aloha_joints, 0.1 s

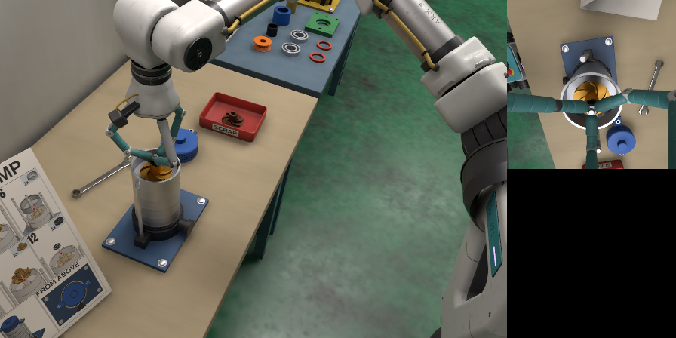R joints 124 33 -112 104 111 -79 107, 601 -110 949, -1 0 -100, 74 -68 0, 9, tips 0 -10 167, 10 5 167, -9 6 166. Torso joints 264. Base. Camera 328 430 1573, 12 -69 -71, -95 -29 12
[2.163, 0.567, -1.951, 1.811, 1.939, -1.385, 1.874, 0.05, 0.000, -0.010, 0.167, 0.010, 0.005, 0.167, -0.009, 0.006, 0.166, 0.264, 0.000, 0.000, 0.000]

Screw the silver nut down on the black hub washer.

[2.210, 0.550, -2.016, 1.815, 1.974, -1.333, 2.443, 0.00, 0.000, -0.005, 0.164, 0.004, 0.002, 0.163, -0.004, 0.002, 0.164, 0.265, 0.000, 0.000, 0.000]
